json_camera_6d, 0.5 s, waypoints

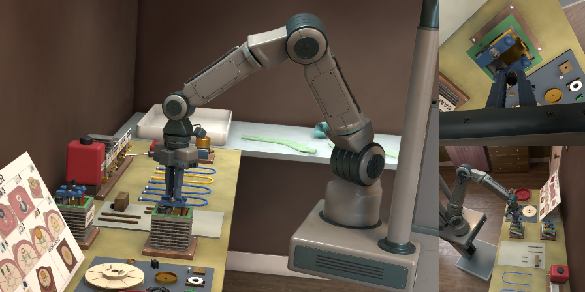R -118 116 1779, -8 97 24, 81 20 -55, 15. Base. Camera 1533, 8 -97 -24
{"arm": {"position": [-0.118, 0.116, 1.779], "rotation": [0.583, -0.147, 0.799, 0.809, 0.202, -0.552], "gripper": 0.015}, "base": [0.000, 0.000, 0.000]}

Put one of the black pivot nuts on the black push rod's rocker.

{"arm": {"position": [-0.118, 0.120, 1.780], "rotation": [0.583, -0.146, 0.799, 0.809, 0.203, -0.552], "gripper": 0.009}, "base": [0.000, 0.000, 0.000]}
